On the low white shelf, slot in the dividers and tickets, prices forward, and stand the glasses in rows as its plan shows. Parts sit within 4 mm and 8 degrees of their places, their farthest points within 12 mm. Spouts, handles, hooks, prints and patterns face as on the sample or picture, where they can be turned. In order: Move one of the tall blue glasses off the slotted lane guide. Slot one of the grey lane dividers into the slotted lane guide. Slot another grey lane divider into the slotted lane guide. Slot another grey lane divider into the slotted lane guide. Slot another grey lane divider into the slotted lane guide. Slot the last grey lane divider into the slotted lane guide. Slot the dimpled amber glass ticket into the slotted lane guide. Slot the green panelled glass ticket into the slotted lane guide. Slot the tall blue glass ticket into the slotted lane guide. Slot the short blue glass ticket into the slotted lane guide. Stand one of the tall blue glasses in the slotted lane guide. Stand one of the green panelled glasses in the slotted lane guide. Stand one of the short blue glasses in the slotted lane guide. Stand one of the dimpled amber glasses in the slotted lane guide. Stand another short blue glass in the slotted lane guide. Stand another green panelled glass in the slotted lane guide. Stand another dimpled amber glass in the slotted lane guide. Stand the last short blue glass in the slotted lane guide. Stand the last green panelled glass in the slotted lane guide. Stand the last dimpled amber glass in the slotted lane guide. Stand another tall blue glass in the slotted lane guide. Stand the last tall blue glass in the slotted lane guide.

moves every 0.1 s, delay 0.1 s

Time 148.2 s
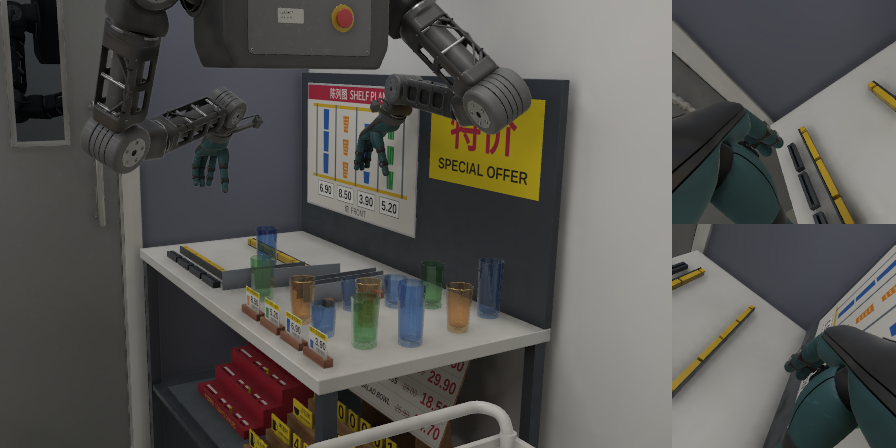C511 R525561714500600500447500585096t515488623i521606624m504606625r487607622e579515613 L429573710500600499553499415096t515512623i521394624m504394625r487393622e398537609

hold
R499503497499500500500
R496515486496501502500
R490532468491501504500e485497477
R483545450487502506500e475496466
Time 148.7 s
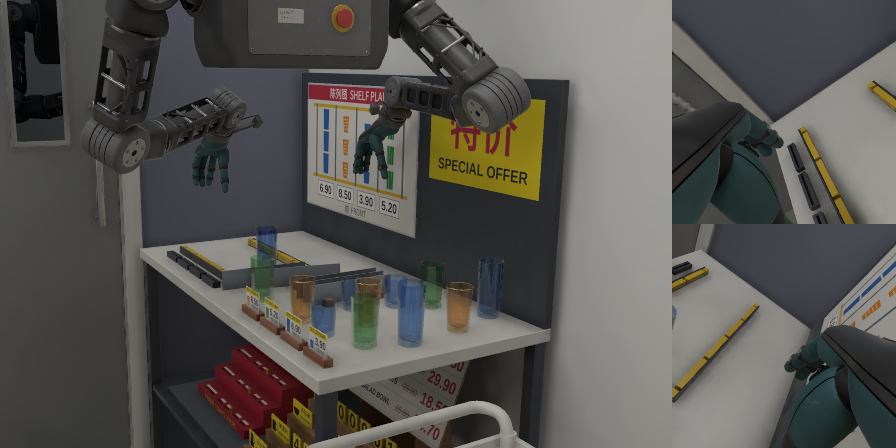C511 R524565710499600497448502585096t515488623i521606624m504606625r487607622e578515612 L429573710500600499553499415096t515512623i521394624m504394625r487393622e398537609

R477546442486502506500e471494463
R477538448488502506500e475492469
R484522466492501504500e484494481
R492509485
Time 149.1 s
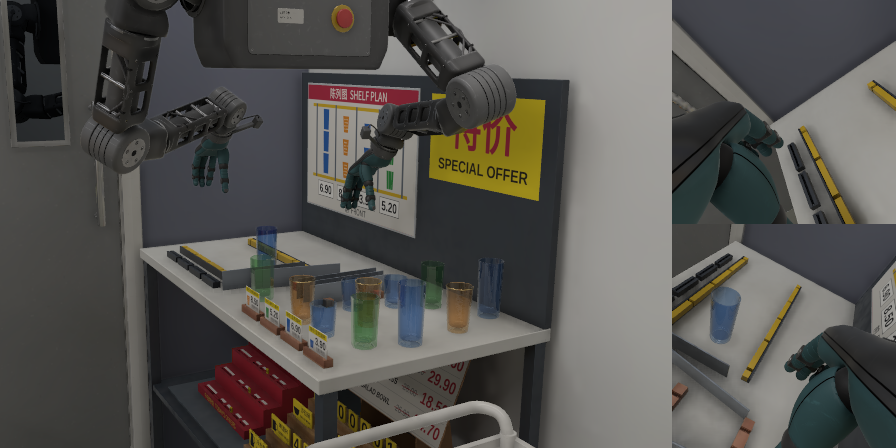C511 R516582689490597480449513585096t515488623i521606624m504606625r487607622e568513599 L429573709500600499553499415096t515512623i521394624m504394625r487393622e398537609

hold
hold
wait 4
Li501500500r500511501
Li502500500m501500500r500542494
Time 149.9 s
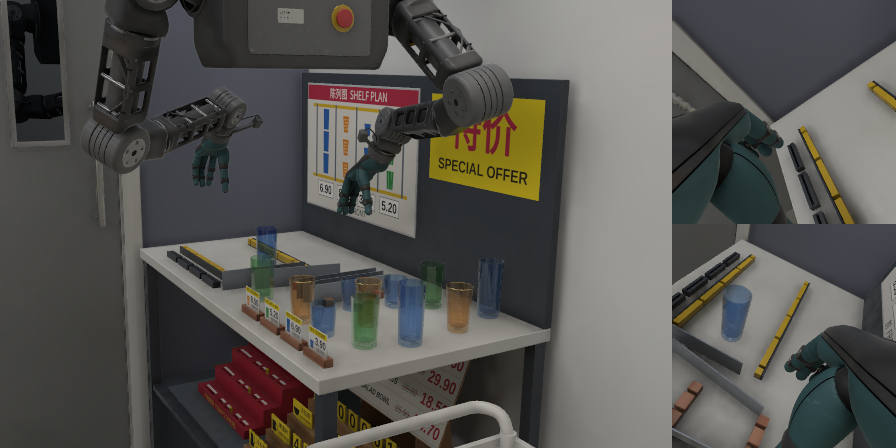C511 R515583687490597478449514585096t515488623i521606624m504606625r487607622e566512597 L429573710500600499553499415096t515512623i521394624m504394625r487393622e398537609

Li502500500m502500500r502563467
Lr503550448
Lr503523456
Lr501504479
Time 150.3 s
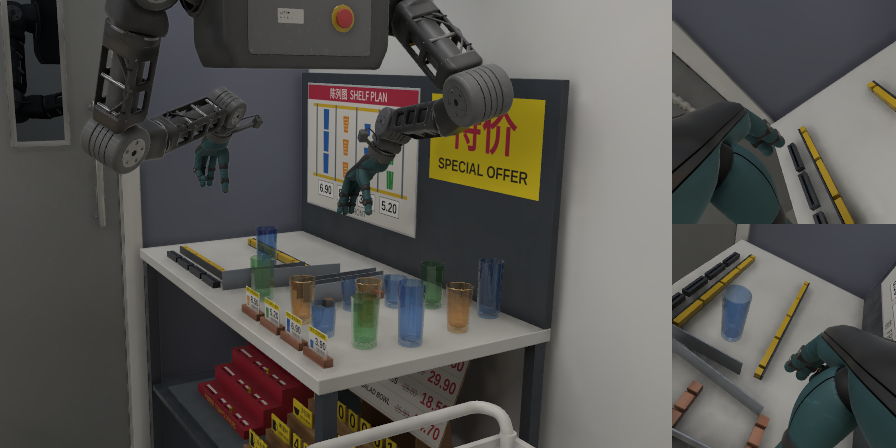C511 R515583687490597478449514585096t515488623i521606624m504606625r487607622e567512597 L429573710500600499553499415096t515512623i523395624m506394625r489457590e398537609

Lr500500492
hold
hold
L499500500 B500500499
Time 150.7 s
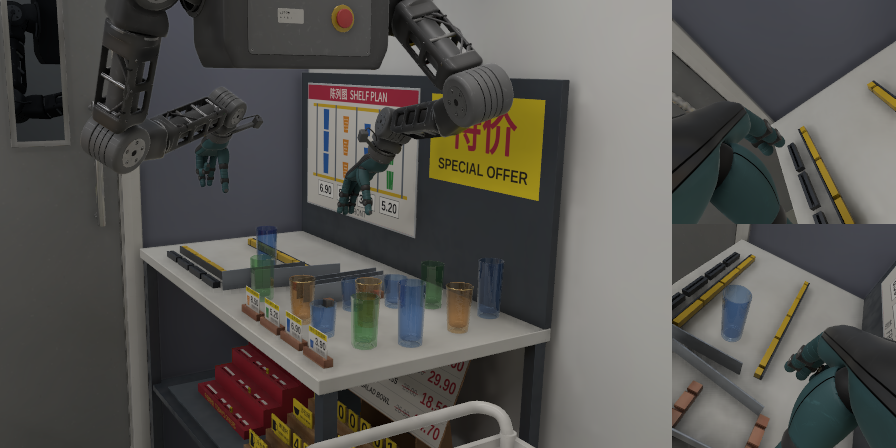C511 R515583687490597478449514585096t515488623i521606624m504606625r487607622e567512597 L429573710500600499553499415096t515512623i523394624m506394625r490460567e398537609

L498500499 B500500498
L498500499500499500500 B500500497
L497500499 B500500497
L497500499500499500500 B500500496
L495500498500499500500 B500500494
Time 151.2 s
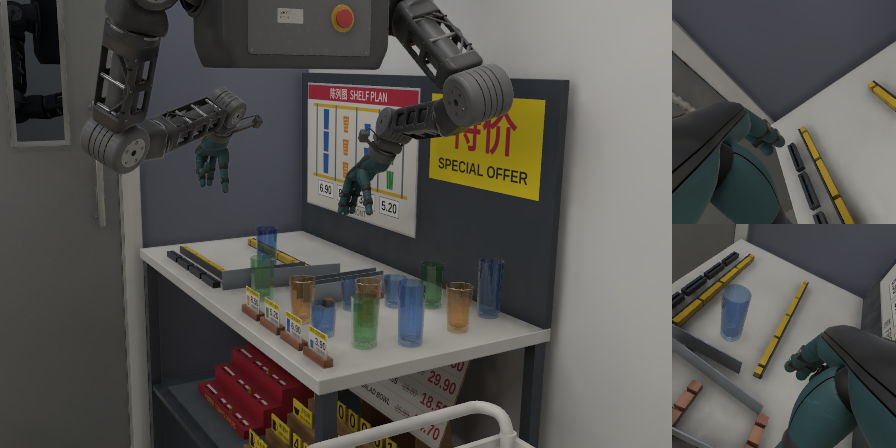C511 R515583686490597478450514585096t515488623i521606624m504606625r487607622e566512596 L429573710500600499553499415096t515512623i523394624m506394625r490460567e397537609

L495500497 B499500493
L494500497500498500500 B499500492
L494500497 B499500492
L494500498500498500500 B500500491
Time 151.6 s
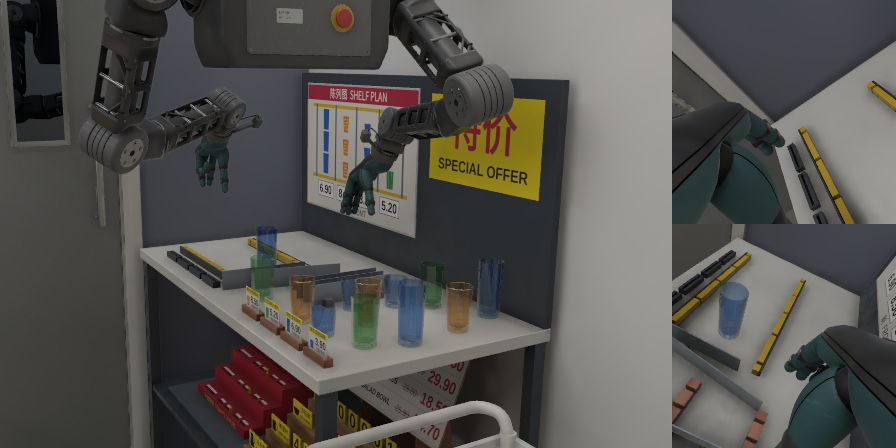C511 R517583686489597478451514586096t515488623i521606624m504606625r487607622e566512594 L429573709500600499552499415096t515512623i523394624m506394625r490460567e397537609

L493500497500498500500 B500500490
L492500496500498500500 B500500489
L491500496500498500500 B499500488
L490501496500497500500 B499500488
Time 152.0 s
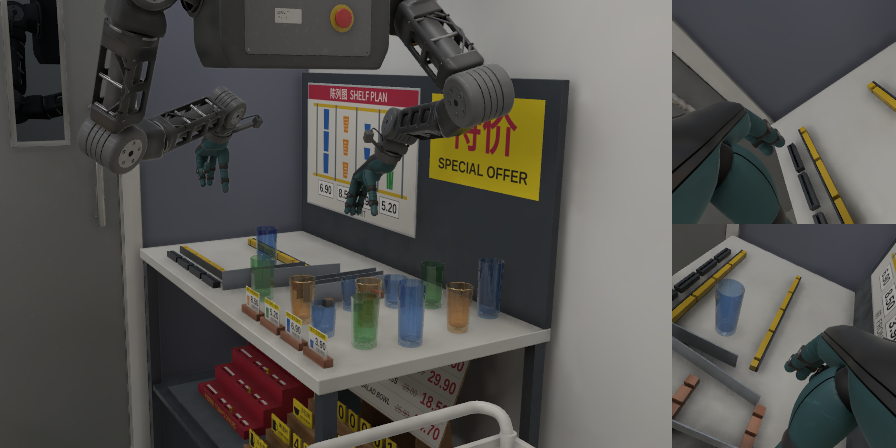C511 R519583685489597478454514588096t515488623i521606624m504606625r487607622e566512592 L429573710500600500552499415096t515512623i523394624m506394625r490460567e396537610

L490501496500497500500 B499500487
L489500495500497500500 B500500486
L489499496500497500500 B500500485
L488500495500497500500 B499500484
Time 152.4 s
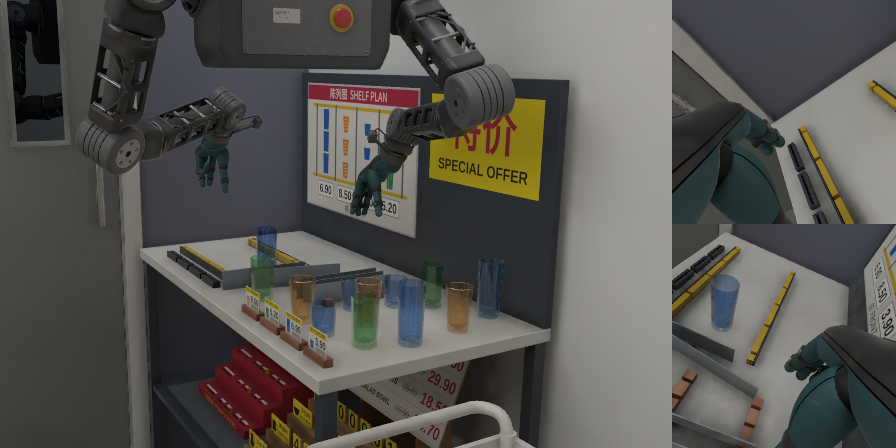C511 R522583683488597479457514589096t515488623i521606624m504606625r487607622e566512589 L429573709500600500553499415096t515512623i523394624m506394625r490460567e394537611

L488500495500497500500 B499500483
L488500494500497500500 B499500482
L487500494500496500500 B499500482
L486500494500496500500e492498494 B499500482
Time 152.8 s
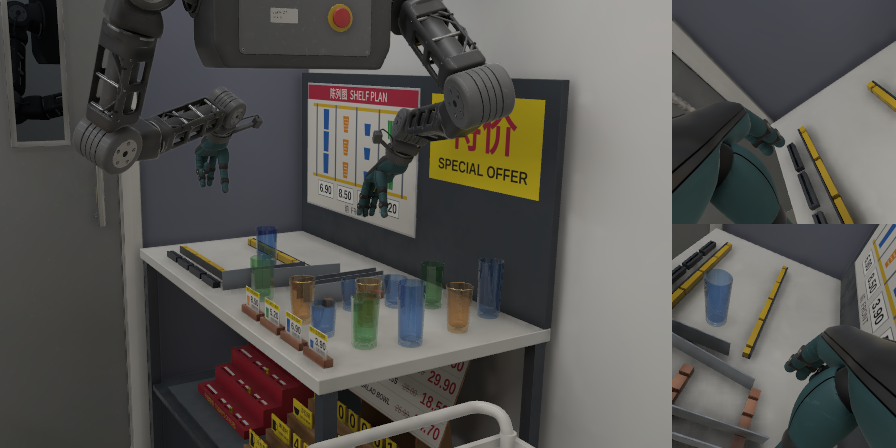C511 R525583680487597479461514591096t515488623i521606624m504606625r487607622e565512584 L429573710500600500552499415096t515512623i523394624m506394625r490460567e393537612

L485501493500496500500 B499500481
L485500494500496500500 B499500480
L484500493500496500500 B499500479
L485500493500496500500 B499499478
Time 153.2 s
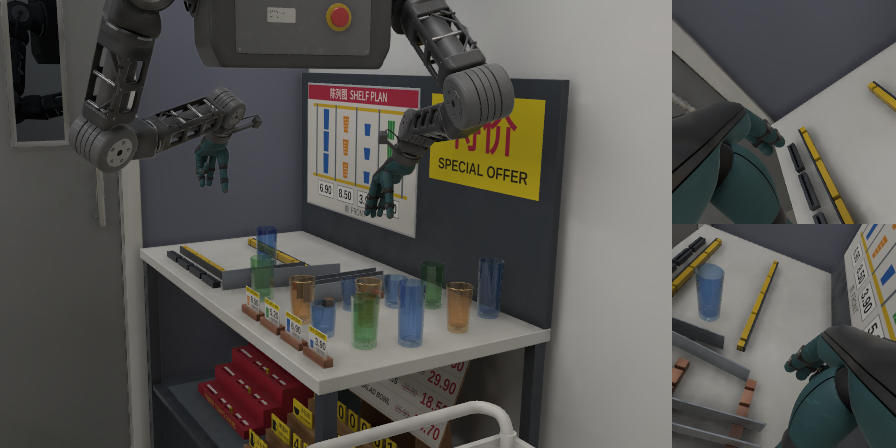C511 R529583678486597480466514593096t515488623i521606624m504606625r487607622e564512580 L428573710500600500553500415096t515512623i523394624m506394625r490460567e390537613

L484500493500496500500 B499499478
L484500493500495500500 B499500478
L482500492500495500500 B499500477
L481500492500495501500 B499500476
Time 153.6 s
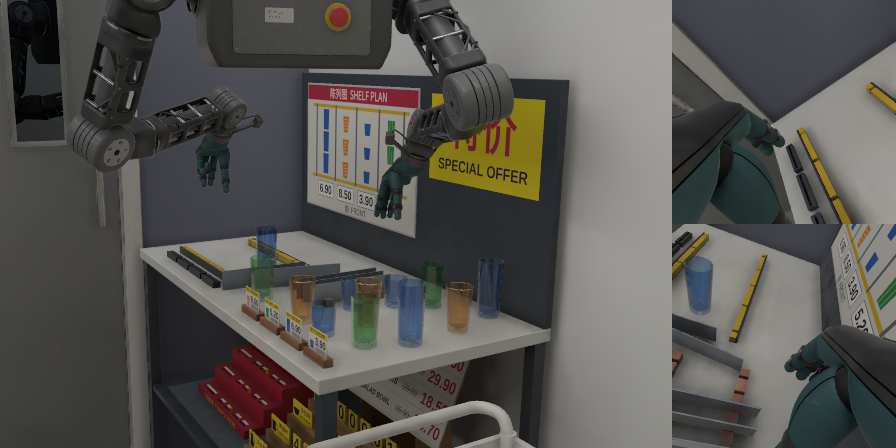C511 R534583674485597481472514595096t515488623i521606624m504606625r487607622e562512574 L429573710501600500552499415096t515512623i523394624m506394625r490460567e388537615

L483500493500496500500 B498500476
L482500492499495500500 B498500476
L481500492499495500500e489497492 B499499475
L483500492500495500500e488497492 B499499474
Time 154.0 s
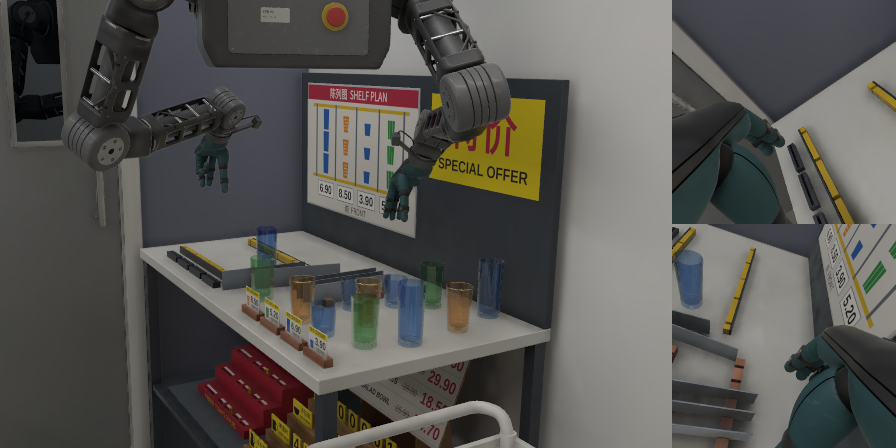C511 R538583670483597482478514597096t515488623i521606624m504606625r487607622e560512568 L428573709500600499552499415096t515512623i523394624m506394625r490460567e386536616

L480500492500495500500 B499500474
L480501491500495500500 B498500474
L480500491500495500500 B499499474
L481500492500495500500 B499499473
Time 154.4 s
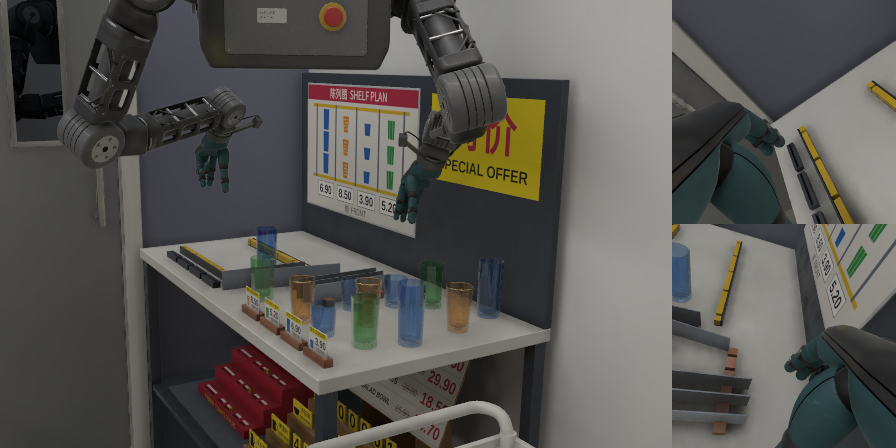C511 R543583665482597483485514598096t515488623i521606624m504606625r487607622e557512562 L429573710500600499552499415096t515512623i523394624m506394625r490460567e383535619

L480500491500494500500 B499500473
L479500491500494500500 B498500473
L479500491500494500500 B498499473
L480500491500495500500 B499499473
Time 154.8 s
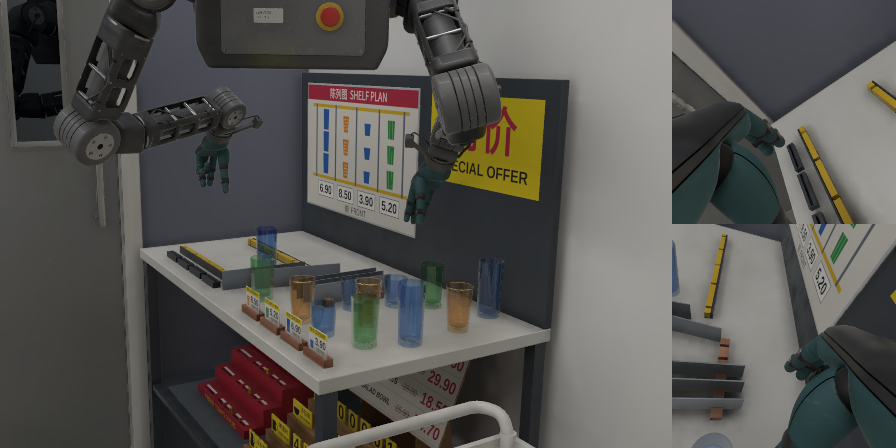C511 R548583660481597485492514599096t515488623i521606624m504606625r487607622e554512556 L429573710500600499553499415096t515512623i523394624m506394625r490460567e380534621

L479500491500495501500 B499499472
L479500491500495501500e486493490 B499500472
L479500491500494500500 B498500472
L478501490500494500500 B498499473
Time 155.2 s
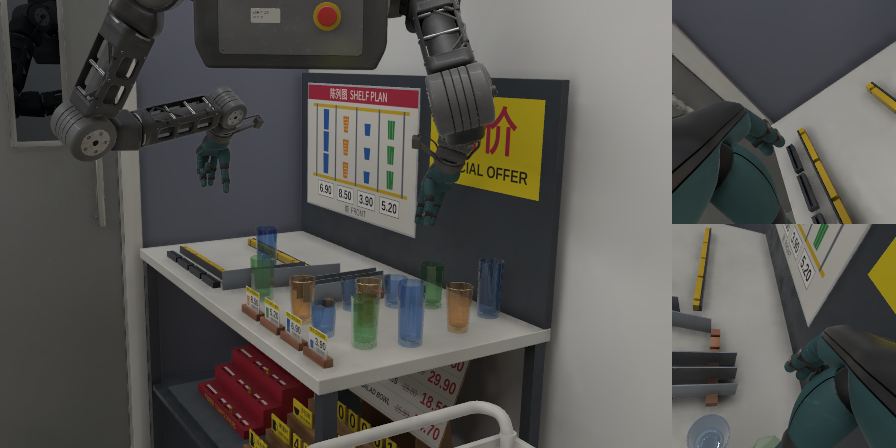C511 R553583654480597486500514599096t515488623i521606624m504606625r487607622e551512550 L429573710500600500552500415096t515512623i523394624m506394625r490460567e377532624

L479500491500494500500 B499499473
L480500491500495500500 B499499472
L479500491500495500500 B499499472
L479500491500495500500 B499499472
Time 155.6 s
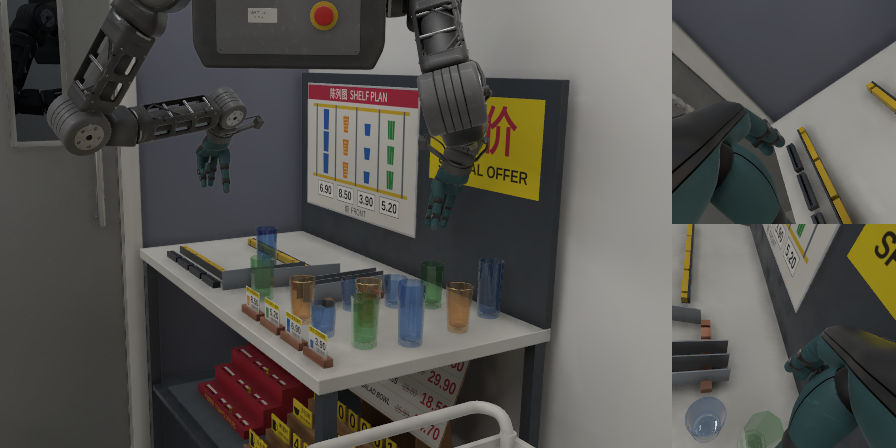C511 R556583648479597488508514599096t515488623i521606624m504606625r487607622e547512545 L429573710500600500552500415096t515512623i523394624m506394625r490460567e374529627

L480500490500494500500 B498499473
L478499491500494500500 B498499473
L479500491500495500500e486489491 B499499473
L480501491500495500500e485488492 B499499473
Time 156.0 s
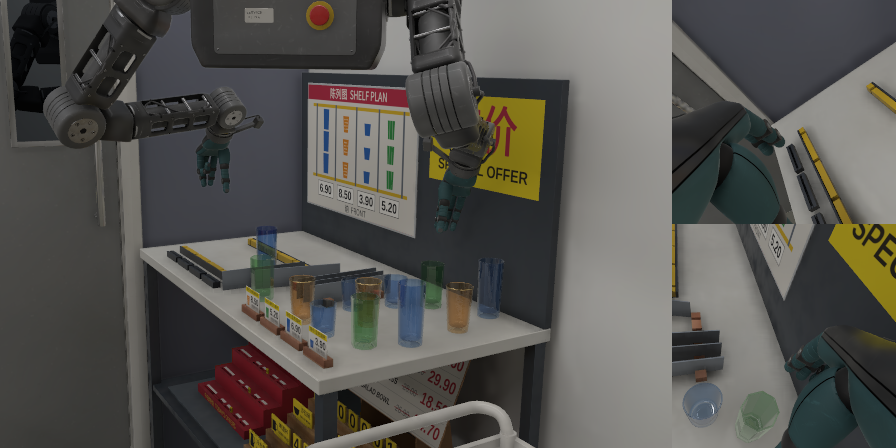C511 R560583642478597490515514598096t515488623i521606624m504606625r487607622e543512539 L429573710500600500552500415096t515512623i523394624m506394625r490460567e371526630

L480500492500495500500 B499499473
L480501490499495500500 B499499474
L480500491500495500500 B499499474
L480499493500495500500 B499500474
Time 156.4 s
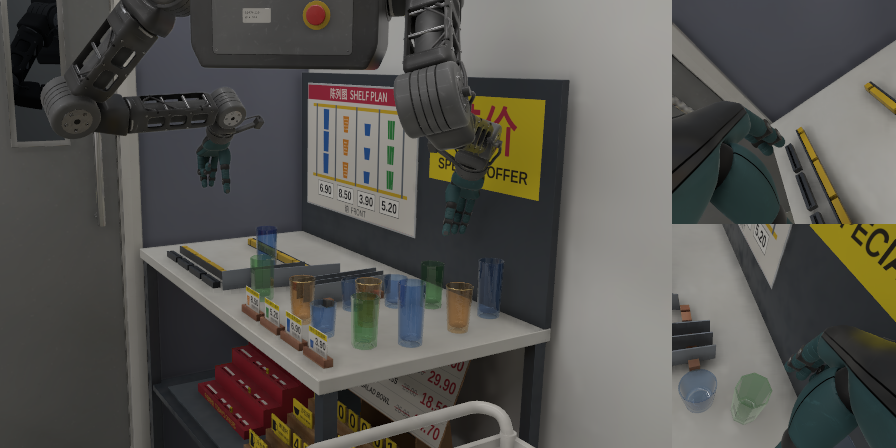C511 R563583635477597491522514596096t515488623i521606624m504606625r487607622e538512535 L430573710500600499552499414096t515512623i523394624m506394625r490460567e368522635

L480500492500495500500 B499499475
L481500492500495500500 B499499475
L482500492500495500500 B499499476
L481500491500495500500 B499499476
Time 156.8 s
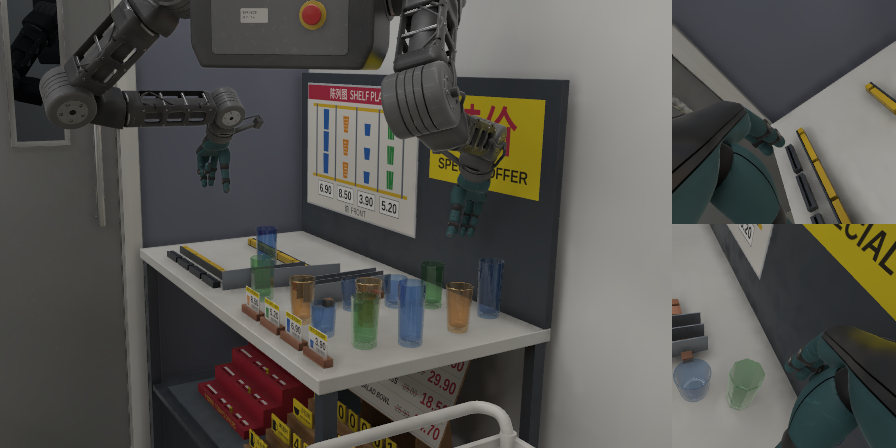C511 R565583629477597493529514595096t515488623i521606624m504606625r487607622e533512530 L429573710500600500552499414096t515512623i523394624m506394625r490460567e366517639

L481500492500495500500e488485495 B499499477
L483500492500496500500 B499499477
L482500492500496501500 B499499477
L484500493500496500500 B500499478
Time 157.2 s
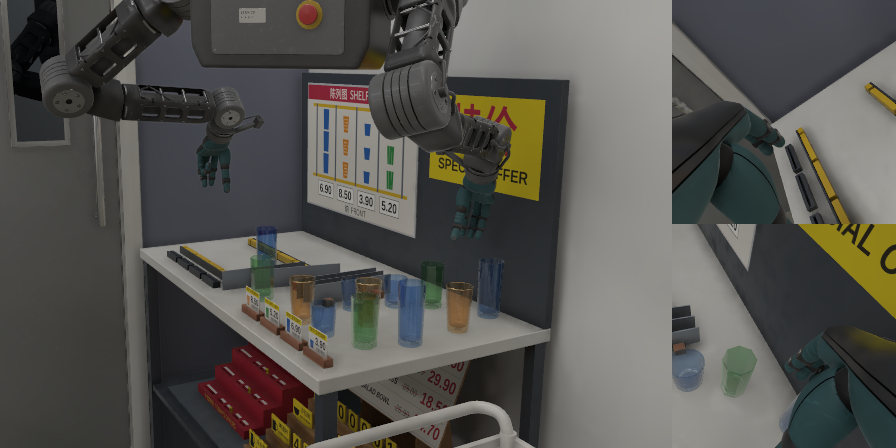C511 R567583623476597494535514592096t515488623i521606624m504606625r487607622e529512527 L429573710500600500552499414096t515512623i523394624m506394625r490460567e363511643

L484500493500496500500 B500499479
L484500494500496500500 B499500480
L484500494500496500500 B499500480
L484500493500496500500 B500499480
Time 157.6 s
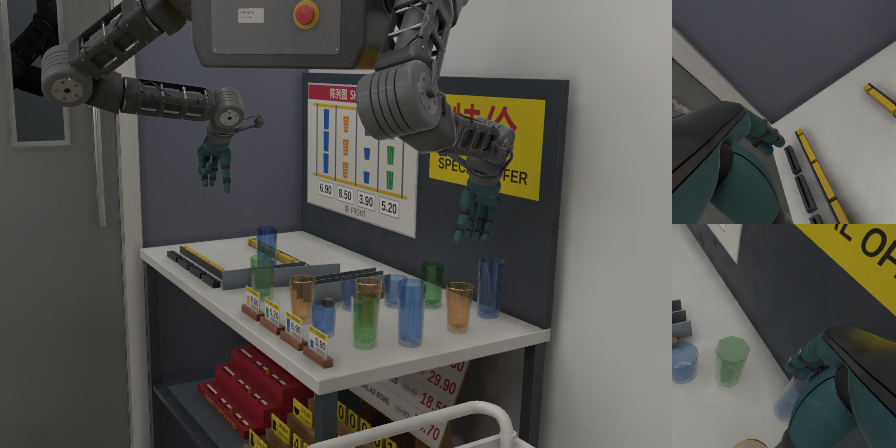C511 R569583618476597496541514590096t515488623i521606624m504606625r487607622e524512524 L430573710500600500552500414096t515512623i523394624m506394625r490460567e362506648

L487500495500496500500e492487498 B500499481
L486500494500496501500 B499499482
L485500493500496500500 B499499483
L488500495500497500500 B499499484
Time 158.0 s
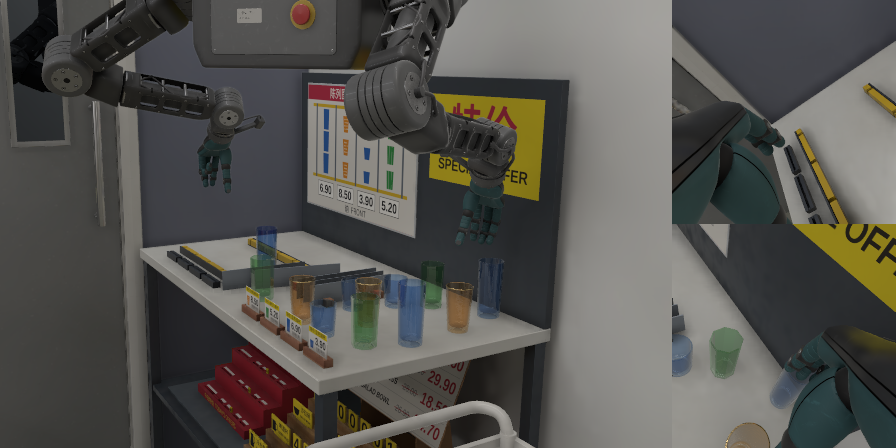C511 R569583613476597497546514588096t515488623i521606624m504606625r487607622e520512522 L430573710500600499552500414096t515512623i523394624m506394625r490460567e362501653

L489500495500497500500 B500499484
L488500495500497500500 B500499485
L490500496500497500500e494489498 B500500486
L489500495 B499500487
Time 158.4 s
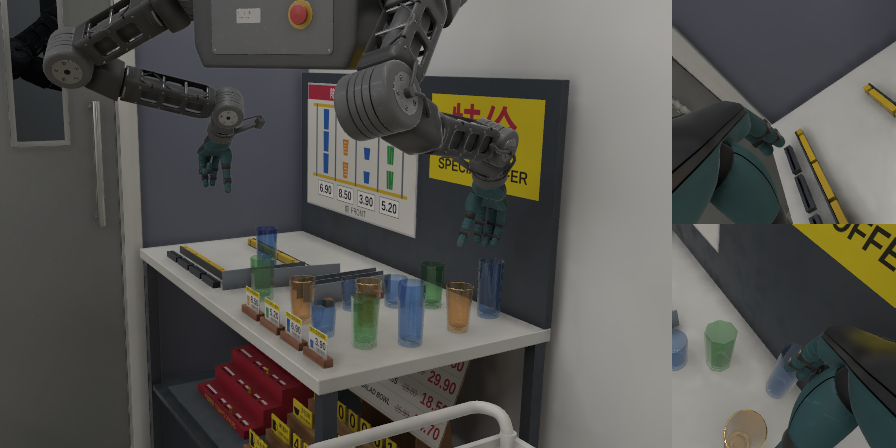C511 R571583609476597498549514586096t515488623i521606624m504606625r487607622e517512520 L430573710500600500552500414096t515512623i523394624m506394625r490460567e362497655

L490499497500498500500 B500500487
L491500496500498500500 B500499488
L492500496500497500500 B500499489
L492500497 B499500491
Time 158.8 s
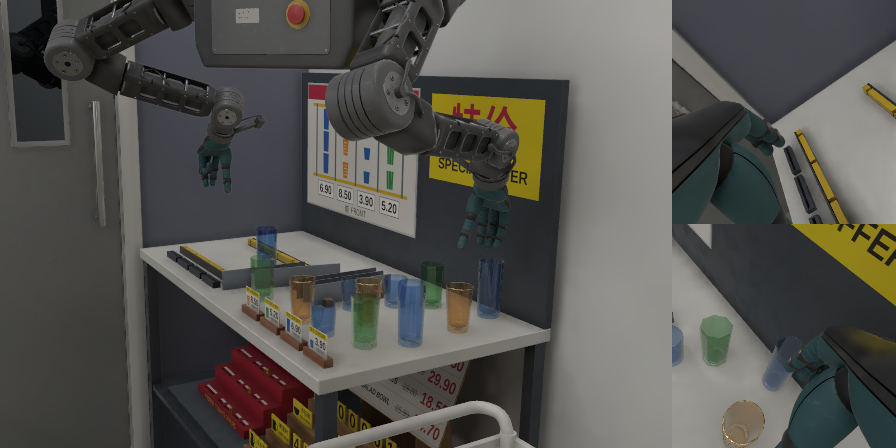C511 R571583606476597499552514584096t515488623i521606624m504606625r487607622e514512518 L430573711500600499551499414096t515512623i523394624m506394625r490460567e362493659

L493500497500498500500 B499500491
L493500497 B500500492
L495500498500499500500 B500499493
L495500498500499500500 B500500494
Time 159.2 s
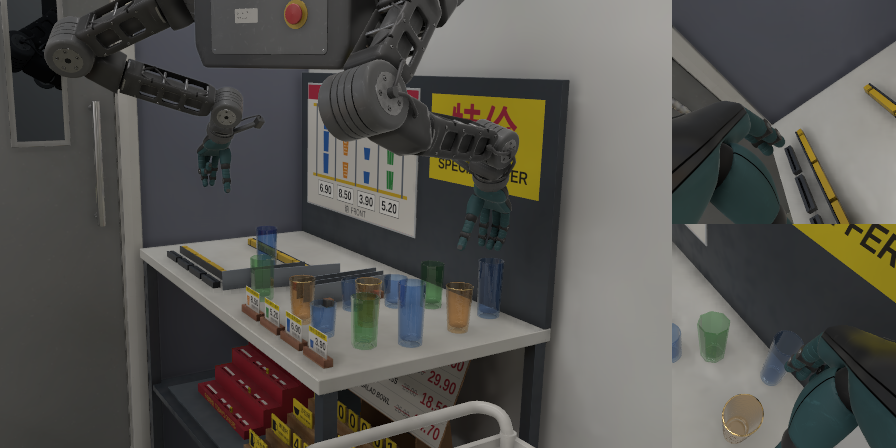C511 R571583603476597500555514583096t515488623i521606624m504606625r487607622e512512517 L430573710500600500551499414096t515512623i523394624m506394625r490460567e363492659

L495500498e499496500 B500500495
L497500498500499500500 B500500495
L497500500 B500500496
hold
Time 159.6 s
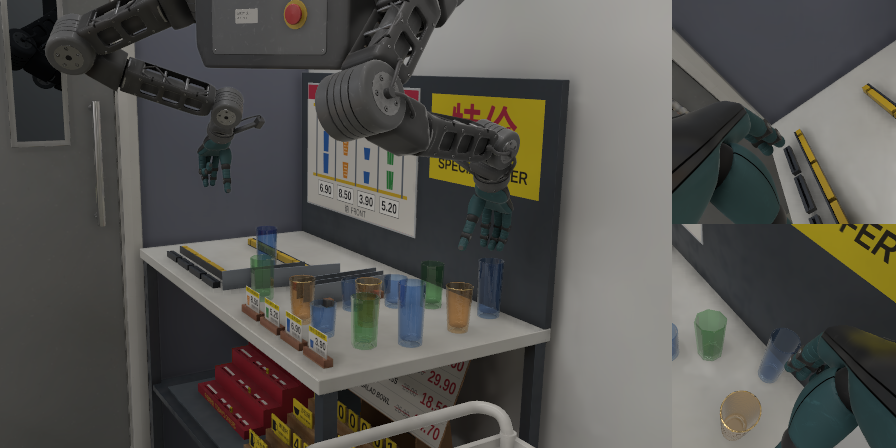C511 R571583602476597500556514582096t515488623i521606624m504606625r487607622e511512517 L430573711500600500551499414096t515512623i523394624m506394625r490460567e363491660

L499500500 B500500499
L499500500500499500500
hold
hold
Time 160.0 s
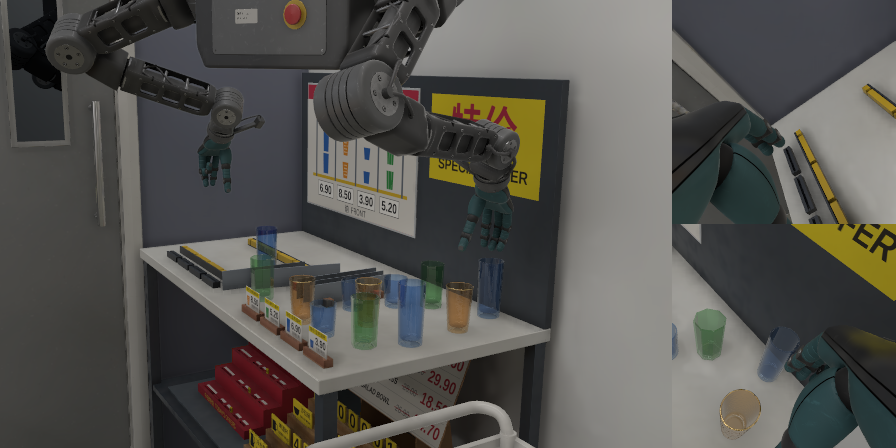C511 R571583601476597500556514582096t515488623i521606624m504606625r487607622e511512517 L430573711500600499551499414096t515512623i523394624m506394625r490460567e363490660

hold
L509502499500503500500t500489501i500515501m500512500
L521506499500506500500
L534511499500509500500t500486501i501512500m500512500
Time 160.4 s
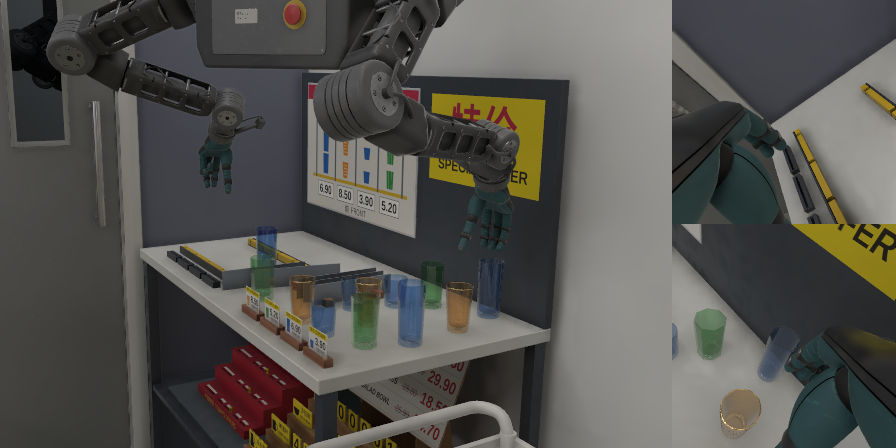C511 R571583601476597500556514582096t515488623i521606624m504606625r487607622e511512517 L432574710500600499550499413089t515506624i523404626m506401625r490460567e363491660

L541516498500511500500t500497500i501499500m500501500
L545520497500512500500t500491501i500503501m500504500r500499498
L544523497500512500500t500498500i500502500m500501500r500500499
L539527498499510499500t500492500i499506500m500505500r500500499
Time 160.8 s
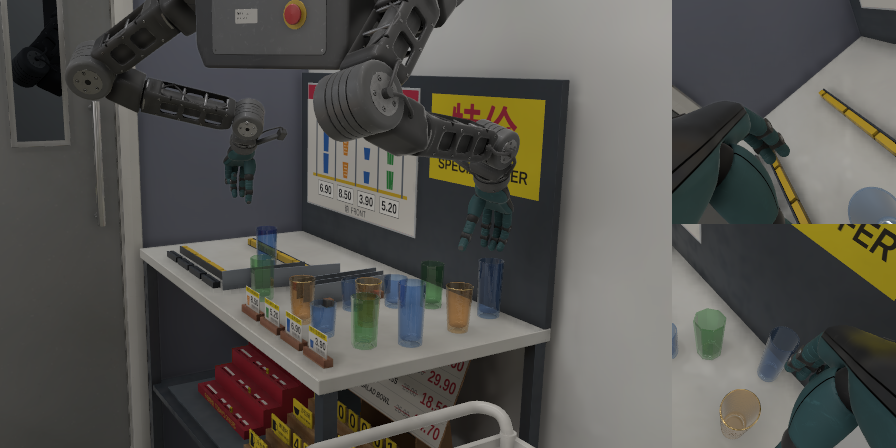C511 R571583601476597500556514582096t515488623i521606624m504606625r487607622e510512517 L448580710500600500536500407072t515496625i524410626m506408625r490460565e371504664

L531529499499509499500t500488500i500507500m500507500r500500497
L519528499t500499500i500500499m500502500r500500501
L510523499500503500500t500505500i500497500m501500500
L503514499
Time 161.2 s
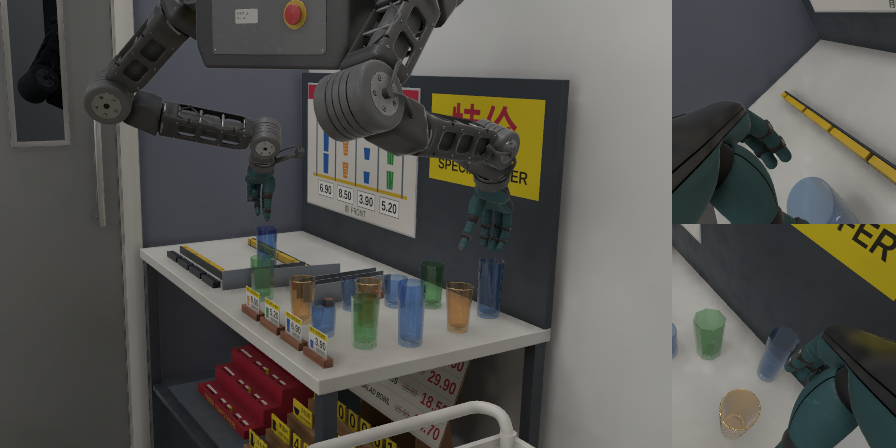C511 R571583602476597500556514582096t515488623i521606624m504606625r487607622e510512517 L459591709500600499527499404061t515489625i524414625m506412625r490460565e380517663

hold
hold
hold
L500509501501500499500
L500518502
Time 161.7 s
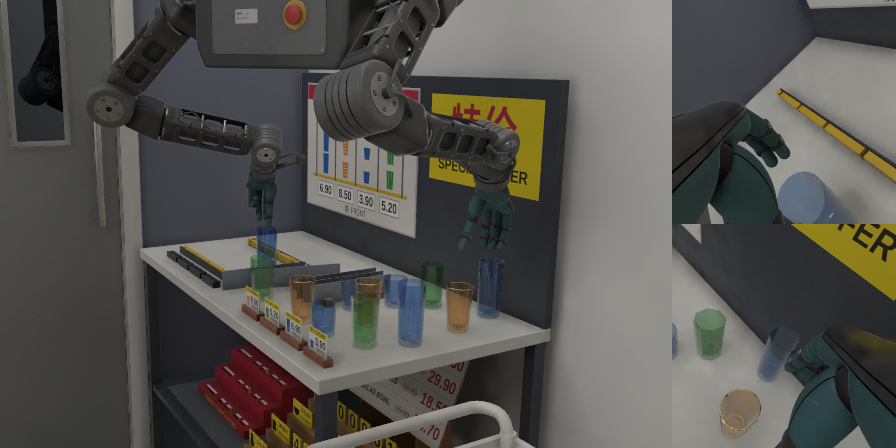C511 R571583601476597500556514582096t515488623i521606624m504606625r487607622e511512517 L459594709500600499526499403069t515495625i523411626m507412625r490460566e381519662

L500524501e506507498
L500521500e506506499
L499513500
hold
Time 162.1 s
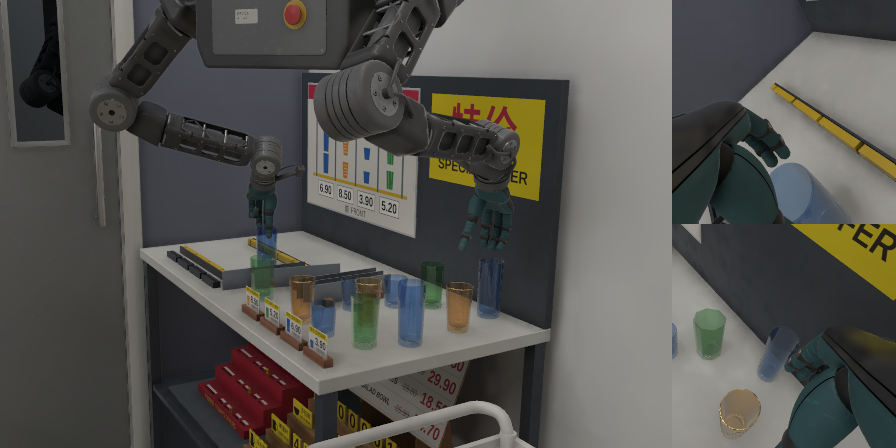C511 R571583602476597500556514582096t515488623i521606624m504606625r487607622e511512517 L459601710501600500526500403069t515495625i523411626m507412625r490460566e383521661

hold
Lt500497500i500503500m500505500
L500500500
Li500503500m500505500
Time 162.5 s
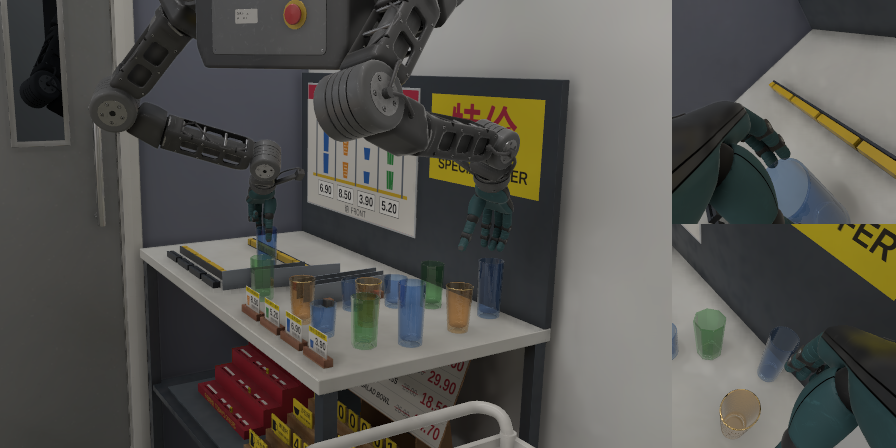C511 R571583601476597500556514582096t515488623i521606624m504606625r487607622e511512517 L459603710501600500526499403065t515494625i523413626m507414625r490460566e383521660

Lt500497500i500503500m500505500
Li500503500m500505500
Lt500497500i500503500m500505500
Lt500497500i500504500m500505500
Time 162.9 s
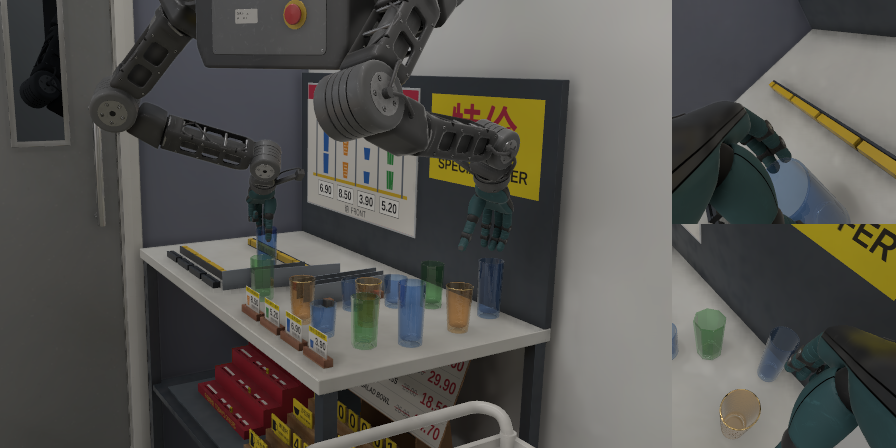C511 R571583601476597500556514582096t515488623i521606624m504606625r487607622e511512517 L459603710501600500526499403057t515491625i523417626m507420625r490460566e383521660

Lt500497500i500504500m500505500
Lt500497500i500504500m500505500
Lt500496500i500505500m500505500
Lt500501500i500505500m500501500
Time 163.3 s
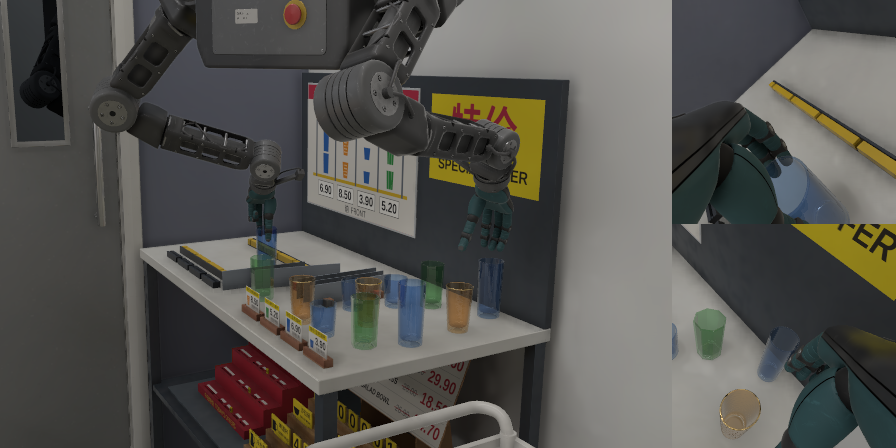C511 R571583601476597500556514582096t515488623i521606624m504606625r487607622e511512517 L459603710501600500526499403050t515488625i523421626m507426626r490460566e383521661

Li500506500
Li500506499
Li500502499m500501499
Lt500492499i500503499m500504499r500500499
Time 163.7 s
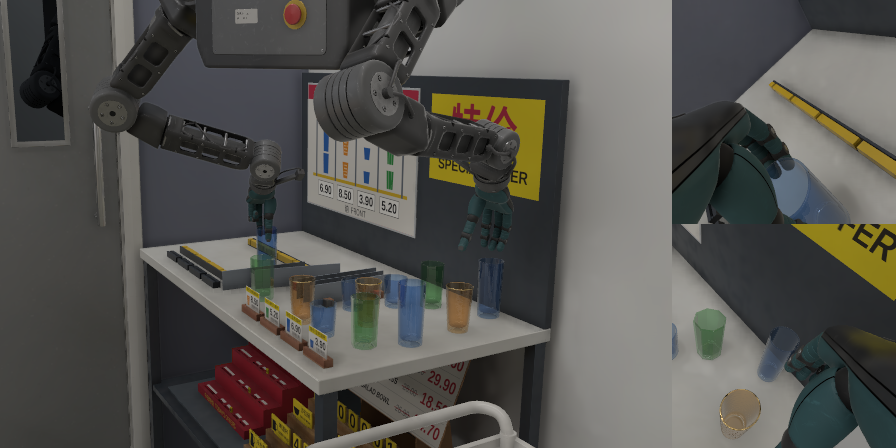C511 R571583601476597500556514582096t515488623i521606624m504606625r487607622e511512517 L459603710501600500526499403049t515490625i523427626m507426626r490460566e383521661

Lt501484498i500505499m499507498r500500497
L500499500t501480498i499508499m499508498
L500492500t501482498i499509499r500500497
L500485500t501482497i499511498m500510497r500500497
L500481501r500500497
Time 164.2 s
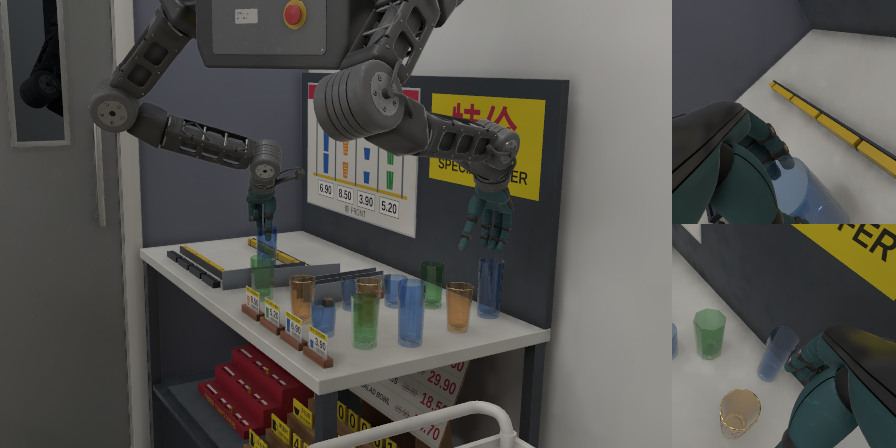C511 R571583601476597500556514582096t515488623i521606624m504606625r487607622e511512517 L459602709501600500526499403045t515487625i524426626m506428625r490460563e383521661

L500482500r500500497
L500488500
Lr500499497
hold
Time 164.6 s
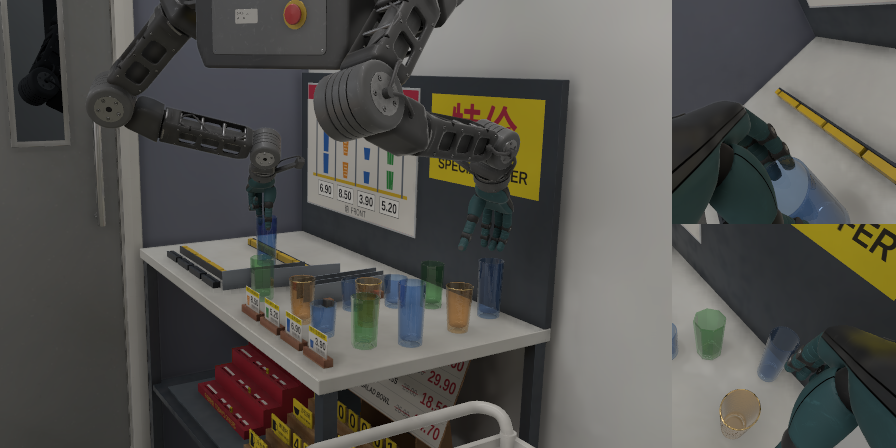C511 R571583601476597500556514582096t515488623i521606624m504606625r487607622e511512517 L459595710501600500526499403045t515488624i524427625m506428625r490460559e381519661

hold
L506495507500501500500t501481498m500509498r500499499
L513491516500503500500
L524491530500507500500e515508518
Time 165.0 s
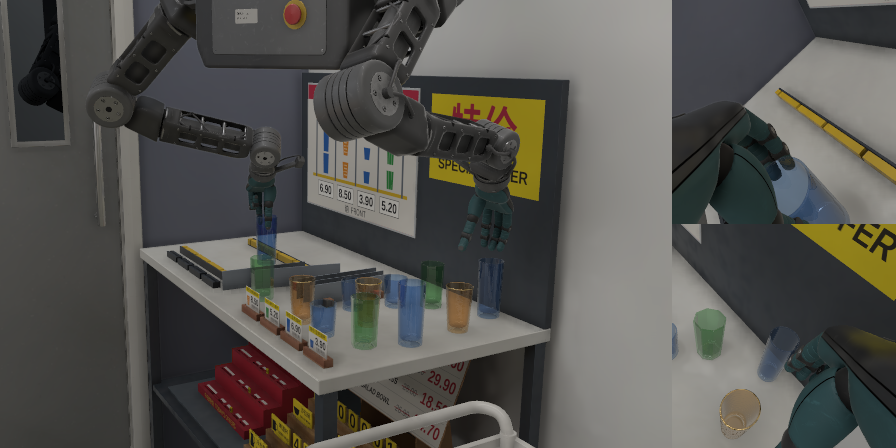C511 R571583601476597500556514582096t515488623i521606624m504606625r487607622e511512517 L459595710501600499526499403045t515488624i524427625m506429625r490459557e382519662

L531494539500509500500r500499499e522511523
L536497544500510500500e528513524
L537499545500511499500e530513523
L537502545500511499500e532511523
